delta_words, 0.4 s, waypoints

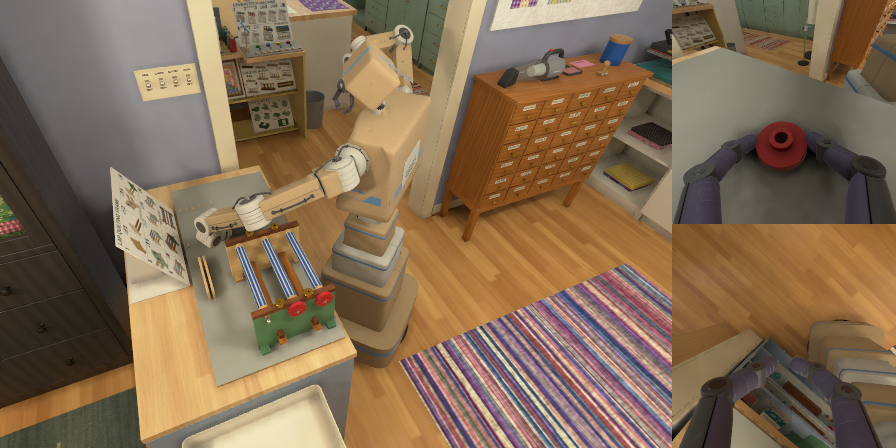R 54 872 1684, -15 99 7, 88 17 -45, 13, tips 0 -15 146, 0 14 147. L -312 1095 1141, 39 50 78, 89 0 -45, 48, tips 0 30 146, 0 -35 147. Base. Camera 1116, 2 69 73, 100 -3 0

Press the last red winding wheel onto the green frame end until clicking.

R right 0 tipaway 0 open 1i500500500 L up 12 away 1 close 18t500471489i500542484 B500500500
